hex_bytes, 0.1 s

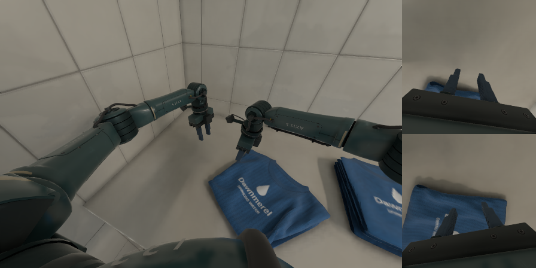R 164 439 405, -6 99 13, 44 -9 89, 56. L 17 433 509, 15 99 -8, 68 -5 73, 40. Base. Head 18 40. Camera 1340, 0 64 77, 100 0 0

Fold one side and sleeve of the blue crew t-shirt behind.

7D38408188007EE7627E7800800800800800800A3B800800800800800
